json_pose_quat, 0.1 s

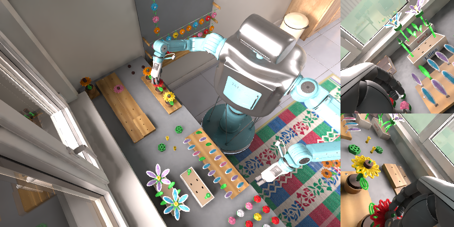R 305 -486 140, 0 0 -100, 97 22 0, 15, tips 15 32 124, 24 62 125, 6 62 125. L 471 312 202, 0 0 -100, -97 25 0, 28, tips 15 -25 124, 24 -68 126, 6 -68 125. Base. Camera 880 120 1248, -35 -31 -88, -62 78 -3
{"right": {"position": [0.305, -0.486, 0.140], "rotation": [0.003, 0.623, 0.782, 0.000], "gripper": 0.015, "thumb": [0.015, 0.032, 0.124], "index": [0.024, 0.062, 0.125], "middle": [0.006, 0.062, 0.125]}, "left": {"position": [0.471, 0.312, 0.202], "rotation": [0.001, 0.614, -0.790, 0.001], "gripper": 0.028, "thumb": [0.015, -0.025, 0.124], "index": [0.024, -0.068, 0.126], "middle": [0.006, -0.068, 0.125]}, "base": [0.000, 0.000, 0.000]}

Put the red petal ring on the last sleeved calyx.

{"right": {"position": [0.305, -0.486, 0.138], "gripper": 0.000, "thumb": [0.017, 0.037, 0.123], "index": [0.023, 0.058, 0.124], "middle": [0.006, 0.061, 0.124]}, "left": {"position": [0.471, 0.311, 0.202], "thumb": [0.015, -0.025, 0.125]}}
